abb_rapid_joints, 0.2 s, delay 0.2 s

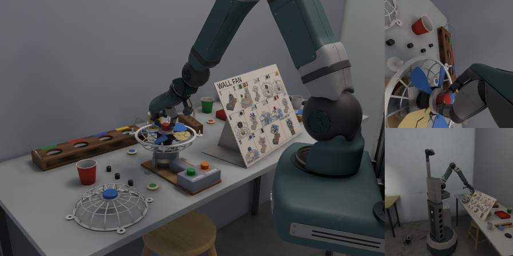R joints 29 23 124 -12 -40, 518 -264 145, 1 -45 -89, 100 4 0, 10, tips 16 30 124, 16 64 125, 7 45 63. Torso joints 638. Base. Camera 123 785 580, 26 -89 -37, -96 -29 2
MoveAbsJ [28.8,23.5,124.2,-12.0,-40.0], vmax, fine, tool0;
g_MoveTo 9.5;
Set_thumb [16.3,29.8,124.0];
Set_index [15.6,64.2,124.5];
Set_middle [6.5,44.5,63.2];
Set_torso [638.5];
Set_base [0.0,0.0,0.0];

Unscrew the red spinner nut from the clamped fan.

MoveAbsJ [28.7,23.4,124.3,-12.2,-40.0], vmax, fine, tool0;
g_MoveTo 14.0;
Set_thumb [15.9,25.9,124.2];
Set_index [15.6,68.7,124.7];
Set_middle [6.5,44.6,63.1];
